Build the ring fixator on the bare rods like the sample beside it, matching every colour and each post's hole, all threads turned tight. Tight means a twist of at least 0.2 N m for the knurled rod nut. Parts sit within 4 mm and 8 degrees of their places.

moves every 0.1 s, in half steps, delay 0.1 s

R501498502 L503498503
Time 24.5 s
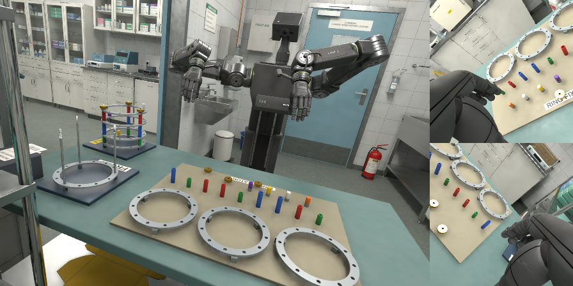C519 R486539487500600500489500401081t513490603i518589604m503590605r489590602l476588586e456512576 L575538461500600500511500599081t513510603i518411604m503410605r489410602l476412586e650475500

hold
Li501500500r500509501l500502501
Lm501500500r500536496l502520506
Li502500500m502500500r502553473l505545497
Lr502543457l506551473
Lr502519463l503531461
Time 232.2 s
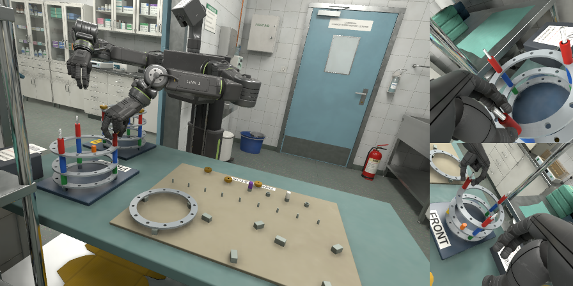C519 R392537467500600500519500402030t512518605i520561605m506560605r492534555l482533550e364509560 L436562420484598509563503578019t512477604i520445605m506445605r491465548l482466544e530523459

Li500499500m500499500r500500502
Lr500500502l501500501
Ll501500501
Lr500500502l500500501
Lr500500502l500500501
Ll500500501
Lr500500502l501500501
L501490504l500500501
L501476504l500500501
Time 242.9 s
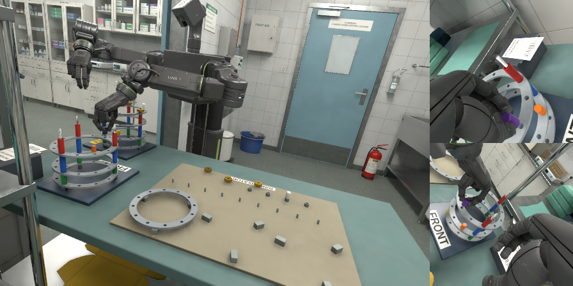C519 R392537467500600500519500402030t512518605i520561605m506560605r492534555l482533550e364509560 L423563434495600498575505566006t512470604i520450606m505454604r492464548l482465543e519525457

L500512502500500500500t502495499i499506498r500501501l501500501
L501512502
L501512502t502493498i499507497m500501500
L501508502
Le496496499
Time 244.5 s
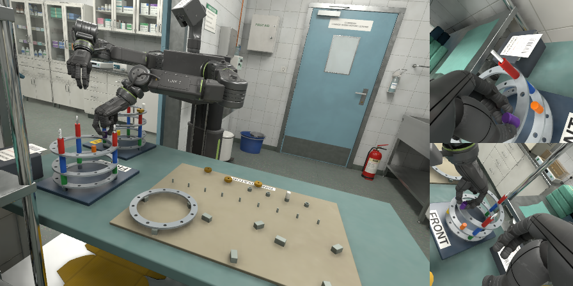C519 R392537467500600500519500402030t512518605i520561605m506560605r492534555l482533550e364509560 L423566434495600498575505566011t512473605i521448606m505451604r492465548l482465543e519525457

Lt500505500i499495500m500493501r500502502
Lr500501505l500502504
Lm500497500l500501503
Lr500500503
Lm500499500r500500502l500500501
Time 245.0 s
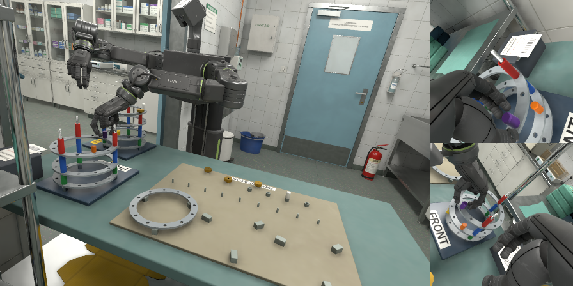C519 R392537467500600500519500402030t512518605i520561605m506560605r492534555l482533550e364509560 L423566434495600498575505566022t512478605i520443606m505444605r492466553l482466547e519525457

Lr500500502l501501503
Lr500500502
L499496504t500502500i500499500m500498500
R498500491 L499482504t500504500i500497500m500496500l500500501
R496504474 L500462502500502500500
R490512444500502500500 L493440496500512500500
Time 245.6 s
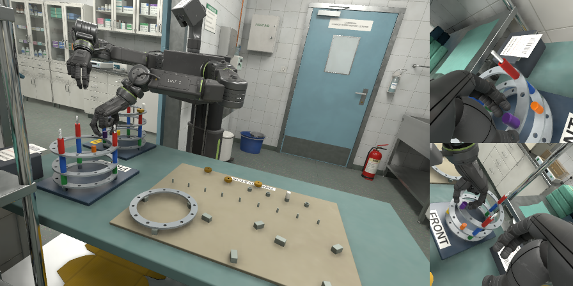C519 R391537467500600500519500402030t512518605i520561605m506560605r492534555l482533550e365509558 L423565434495600499575505566028t512481605i520441606m505440605r492466555l482467550e519524457

R484522418 L484426488500524498500
R480528399500504500500 L475432482499536498500
R479532395498504501500 L470444479499546498500
R483528414498504501500 L467458476499550498500
R487522440 L467462476499552498500
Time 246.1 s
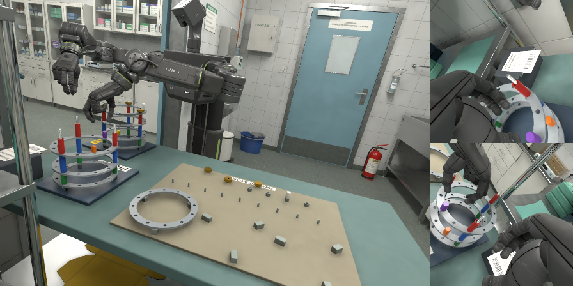C519 R388541451501600501518501402030t512518605i520561605m506560605r492534555l482533550e374511546 L420554431496600499585504552030t512482605i520440606m505439605r492466555l482467550e516520456

R493514468 L466466478499552496500
L466466478499552496500
L464466477499550498500
L466468478499548498500
L473476483499540498500
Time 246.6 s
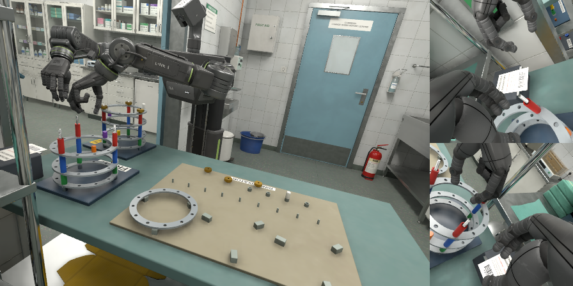C519 R387544443500600500517500401030t512518605i520561605m506560605r492534555l482533550e382512539 L413546425499600500599501515030t512482605i520440606m505439605r492466555l482467550e501518457

L480484489499530498500
L489490495498518500500
hold
hold
hold
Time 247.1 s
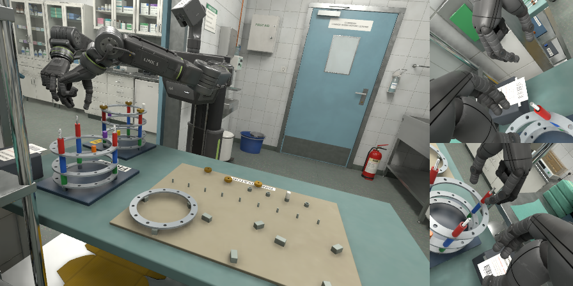C519 R387544443500600500517500401030t512518605i520561605m506560605r492534555l482533550e382512539 L409544423500600500600500499030t512482605i520440606m505439605r492466555l482467550e494516458

L501500504500500500500
hold
B499503501
B497510504
B495521508
B492532512
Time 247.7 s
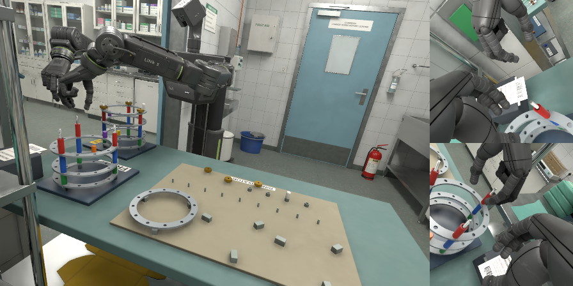C519 R389544441500600500517500402030t512518605i520561605m506560605r492534555l482533550e386512536 L412544422500600500600500499030t512482605i520440606m505439605r492466555l482467550e500516457

B489542515
B487549518
B486555520
B485558521
B484559521
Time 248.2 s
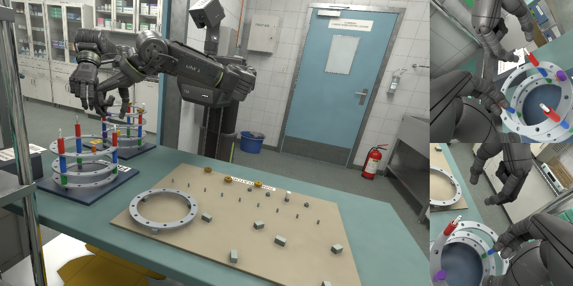C519 R423544425500600500524500403030t512518605i520561605m506560605r492534555l482533550e415512519 L448544407500600500600500506030t512482605i520440606m505439605r492466555l482467550e534516447

B484558522
B485555521
B487550518
B489542515
B491533512
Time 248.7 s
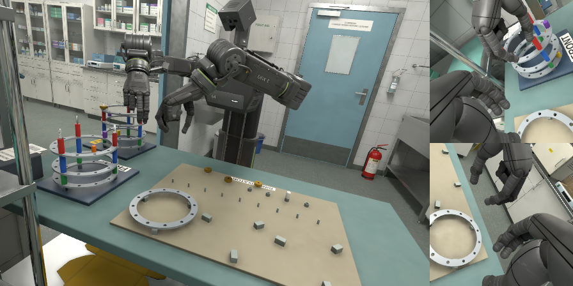C519 R465544409499600500531500405030t512518605i520561605m506560605r492534555l482533550e447512503 L490544393499600500599501513030t512482605i520440606m505439605r492466555l482467550e570516440

B494522509
B497511504
hold
hold
hold
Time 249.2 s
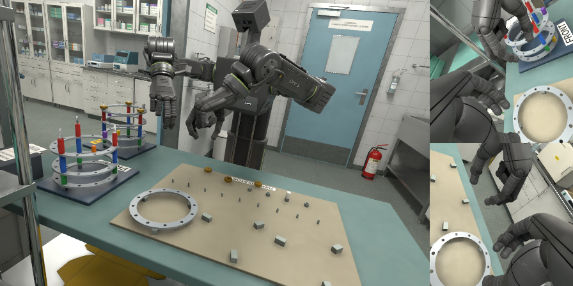C519 R475544405500600500533500406030t512518605i520561605m506560605r492534555l482533550e454512500 L501544390500600500599500515030t512482605i520440606m505439605r492466555l482467550e578516439

hold
hold
hold
hold
hold
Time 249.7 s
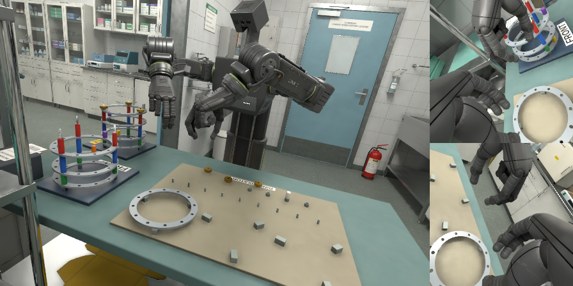C519 R475544405500600500533500406030t512518605i520561605m506560605r492534555l482533550e454512500 L501544390500600500599500515030t512482605i520440606m505439605r492466555l482467550e578516439

R499510506 L499508504
R501524504 L501524504
R499552504 L501552504
R499580504 L499580506
R497604505 L497604505
